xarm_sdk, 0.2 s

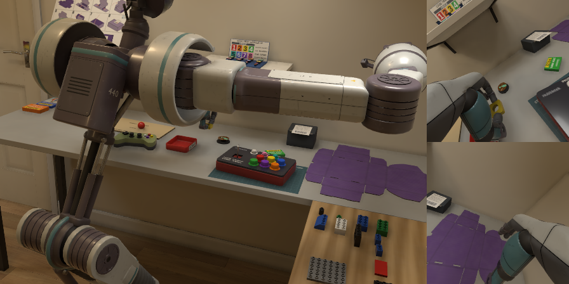R 714 -634 283, 0 0 -100, 99 -16 0, 119, tips 21 -14 152, 30 130 154, 6 130 155. L 660 47 112, 0 1 -100, -99 -11 0, 15, tips 24 -33 133, 26 -82 135, 9 -55 79. Base. Camera -881 -785 729, 83 43 -36, 48 -88 5
right.set_servo_cartesian([713.8, -634.5, 282.7, -179.9, -0.2, 80.7])
right.set_gripper_position(850)
right.move_thumb(21.3, -13.6, 151.9)
right.move_index(29.9, 129.6, 153.6)
right.move_middle(5.8, 130.3, 154.5)
left.set_servo_cartesian([659.7, 46.7, 111.8, 179.9, 0.3, -83.7])
left.set_gripper_position(104)
left.move_thumb(24.2, -33.4, 133.0)
left.move_index(25.8, -81.5, 135.1)
left.move_middle(8.5, -55.1, 78.7)
base.move(0.0, 0.0, 0.0)

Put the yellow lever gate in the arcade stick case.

right.set_servo_cartesian([713.6, -634.7, 282.3, -179.9, -0.3, 80.7])
right.move_thumb(21.2, -13.5, 151.9)
left.set_servo_cartesian([640.2, -10.0, 111.8, 179.9, 0.3, -85.7])
left.set_gripper_position(0)
left.move_thumb(24.7, -42.4, 129.5)
left.move_index(27.2, -70.1, 130.5)
left.move_middle(8.5, -55.1, 78.6)
base.move(0.1, -0.2, 0.0)
